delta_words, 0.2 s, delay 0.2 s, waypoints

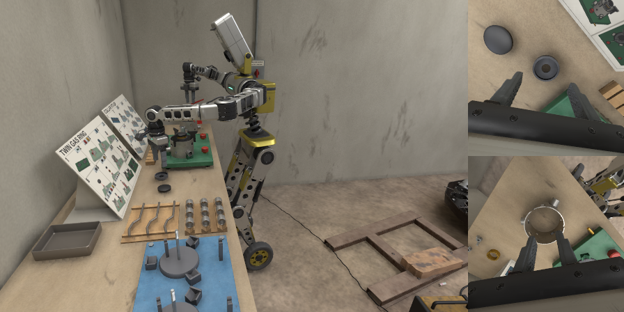R -280 366 1738, 0 100 0, 90 0 -43, 33. L -318 484 1059, 0 100 0, -62 0 78, 76. Base. Camera 571, 0 40 92, 100 -1 0

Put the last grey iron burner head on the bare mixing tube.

R right 0 cw 1 L down 13 tipaway 0 B500500500
